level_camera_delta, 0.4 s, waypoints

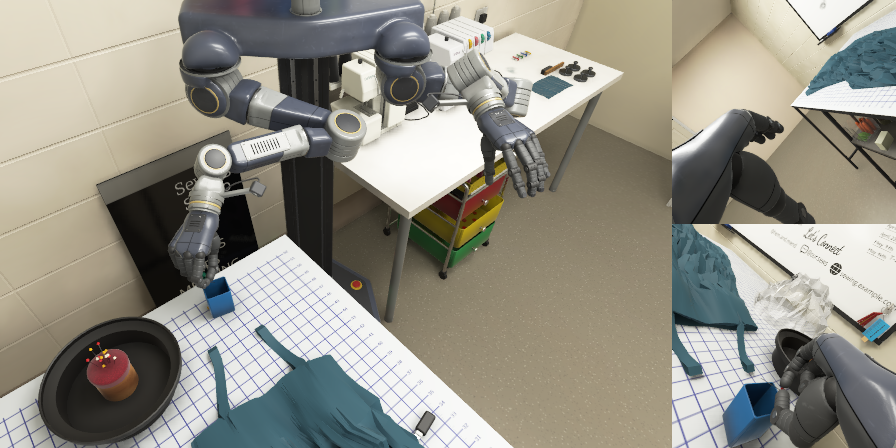R -236 697 527, 3 91 -42, -18 -41 -90, 0, tips 18 35 106, 19 53 108, 7 45 63, -10 42 56, -22 42 51. L 324 543 649, 23 87 -45, -21 49 85, 96, tips 15 12 123, 21 -106 124, 4 -106 125, -13 -107 122, -28 -104 102. Camera 777, 1 71 71, 100 -1 0

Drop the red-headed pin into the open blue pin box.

R500502500500500500501t500504498i501495498m500500500r500500500l500500500 L500500500
